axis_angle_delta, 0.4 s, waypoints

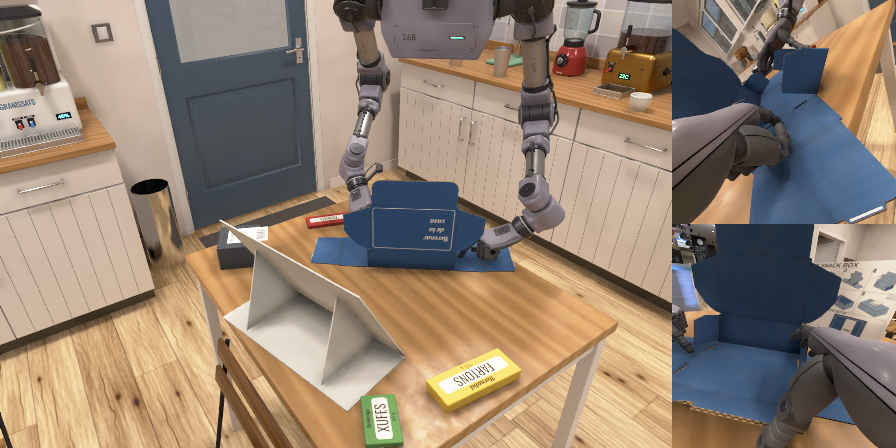R 179 -115 48, 14 55 -82, 98 4 19, 96, tips 17 -37 108, 29 129 107, 5 131 107, -18 126 108, -44 120 88. L 215 192 -2, 3 -19 -98, -21 96 -19, 0, tips 33 -78 94, 26 -109 122, 5 -41 64, -11 -38 59, -27 -36 55. Base. Camera 1413 148 810, -82 -27 -51, -29 96 -4

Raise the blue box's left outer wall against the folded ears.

right position: 0.9 -0.2 0.4; rotation: 0.13 -0.99 0.00 0.6; thumb: -0.2 0.4 0.3; index: 0.0 -0.2 0.3; middle: 0.0 -0.3 0.2; ring: 0.0 -0.2 0.2; little: 0.0 -0.1 0.1
left position: -0.4 0.1 -1.0; rotation: 1.00 -0.01 0.08 3.1; thumb: 0.0 0.0 0.0; index: -0.2 1.7 0.4; middle: 0.0 0.0 0.0; ring: 0.0 -0.1 0.0; little: 0.0 0.0 0.0
base: 0.0 0.0 0.0
